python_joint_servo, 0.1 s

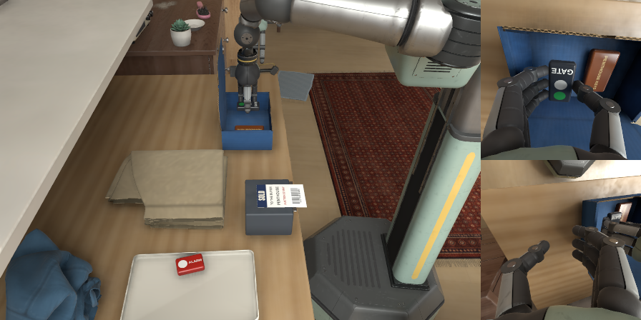R joints 112 59 -120 107 -66 19 43, 498 -289 146, -2 26 -97, -9 96 26, 36, tips 0 -28 145, 23 27 147, 0 26 147, -23 26 147. L joints 97 -9 -114 75 -68 13 91, 505 -103 68, 0 0 -100, -10 99 0, 36, tips 0 27 145, 23 -26 147, 0 -27 147, -23 -27 147. Torso joints 732. Base. Camera 387 973 721, 10 -76 -64, -99 -12 -1
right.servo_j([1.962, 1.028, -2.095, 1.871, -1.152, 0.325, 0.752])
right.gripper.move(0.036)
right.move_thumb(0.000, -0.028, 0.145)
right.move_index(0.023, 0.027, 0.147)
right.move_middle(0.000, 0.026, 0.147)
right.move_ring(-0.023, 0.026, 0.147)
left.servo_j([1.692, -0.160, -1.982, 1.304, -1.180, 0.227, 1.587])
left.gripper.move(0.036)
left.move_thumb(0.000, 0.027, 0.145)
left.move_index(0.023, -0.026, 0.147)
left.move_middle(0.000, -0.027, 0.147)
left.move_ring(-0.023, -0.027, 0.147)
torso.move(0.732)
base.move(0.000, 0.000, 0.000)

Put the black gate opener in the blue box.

right.servo_j([1.963, 1.029, -2.095, 1.873, -1.152, 0.324, 0.753])
right.gripper.move(0.037)
right.move_index(0.023, 0.026, 0.147)
right.move_middle(0.000, 0.026, 0.146)
left.servo_j([1.630, -0.177, -2.016, 1.262, -1.145, 0.187, 1.570])
left.gripper.move(0.021)
left.move_thumb(0.000, 0.018, 0.143)
left.move_index(0.023, -0.022, 0.146)
left.move_middle(0.000, -0.022, 0.146)
left.move_ring(-0.023, -0.021, 0.146)
